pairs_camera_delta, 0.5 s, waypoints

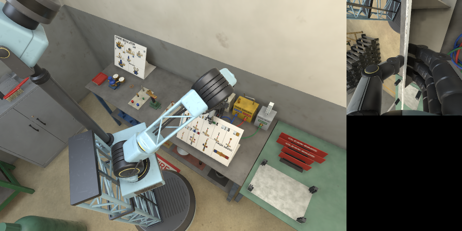R 245 32 1248, -19 84 50, 57 -32 76, 0, tips 0 -9 175, 30 11 178, 0 11 178, -30 11 178. Base. Camera 1344, -15 -53 -84

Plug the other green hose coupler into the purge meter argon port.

position x=+21 y=-16 z=+25 rotation rx=+7.6 ry=+4.4 rz=-4.2 thumb thumb_x=+0 thumb_y=+30 thumb_z=-18 index index_x=+0 index_y=-19 index_z=-9 middle middle_x=+0 middle_y=-19 middle_z=-8 ring ring_x=+0 ring_y=-18 ring_z=-9 | base forward=+0 left=+0 turn_left=+0.0
